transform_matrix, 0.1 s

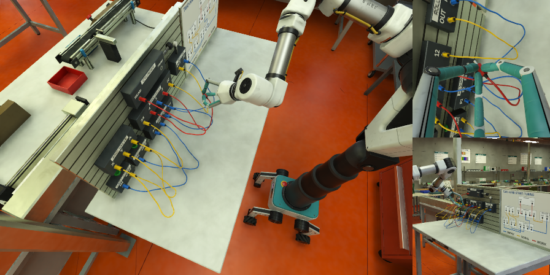R 659 -38 244, 62 -36 -70, -61 34 -71, 7, tips 0 -12 200, 8 1 196, -9 -1 196. Base. Camera 492 507 899, 14 -47 -87, -95 -31 2
matrix: -0.493 -0.611 0.619 0.659 -0.870 0.340 -0.357 -0.038 0.008 -0.715 -0.699 0.244; gripper: 0.007; thumb: 0.000 -0.012 0.200; index: 0.008 0.001 0.196; middle: -0.009 -0.001 0.196
base: 0.000 0.000 0.000

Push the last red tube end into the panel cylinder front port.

matrix: -0.243 -0.677 0.695 0.715 -0.970 0.171 -0.173 -0.037 -0.001 -0.716 -0.698 0.297; gripper: 0.008; thumb: 0.000 -0.008 0.199; index: -0.010 -0.004 0.188; middle: 0.011 -0.004 0.188
